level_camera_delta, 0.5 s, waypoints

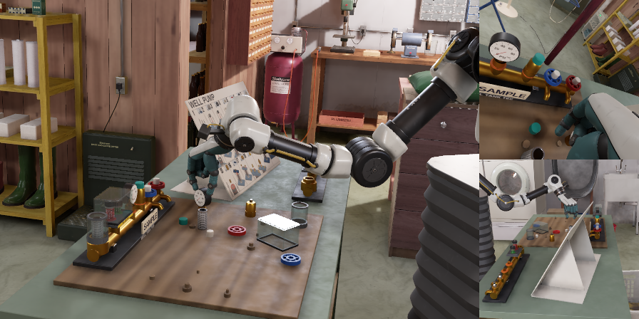R -67 483 1400, 0 100 0, -74 0 67, 19, tips 15 23 125, 16 71 125, 7 44 74, -10 40 66, -22 39 60. Base. Camera 1482, 1 28 96, 100 -4 0

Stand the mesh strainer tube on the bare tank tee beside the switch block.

R501538501500501500501t500500500i500500500m500500500r500500500l501500499 B500500500
